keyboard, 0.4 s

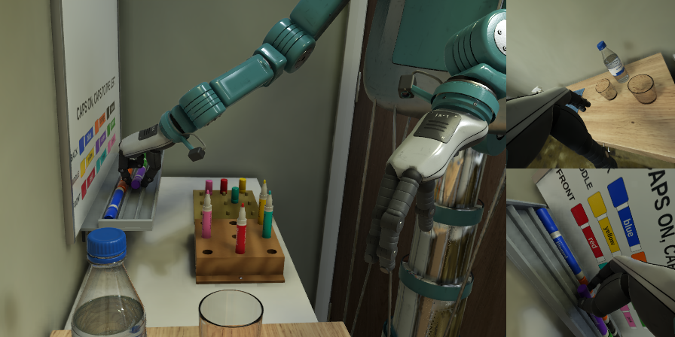R -221 329 918, -18 92 36, -98 -13 -13, 6, tips 17 31 124, 16 60 126, 6 45 63. L 174 210 457, 0 100 0, 67 0 75, 96, tips 15 12 123, 21 -106 124, 4 -106 125. Base. Camera 466, 2 30 95, 100 -6 0

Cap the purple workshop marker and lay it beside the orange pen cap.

R> k2 x1 thumb -2 -12 3 index -2 13 5
